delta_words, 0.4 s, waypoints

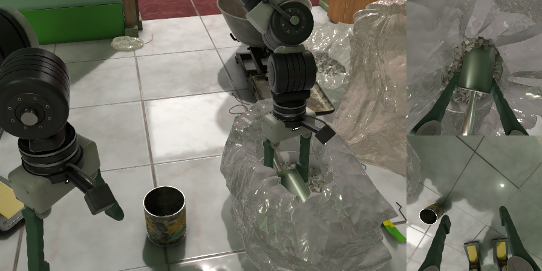R -177 480 364, 0 100 0, -55 0 -83, 124. L 174 627 639, 6 99 -12, -90 0 -43, 68. Camera 719, 0 62 78, 100 0 0

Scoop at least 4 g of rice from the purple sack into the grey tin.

R right 0 L left 6 up 50 away 11 tipaway 2 tipleft 1 close 8
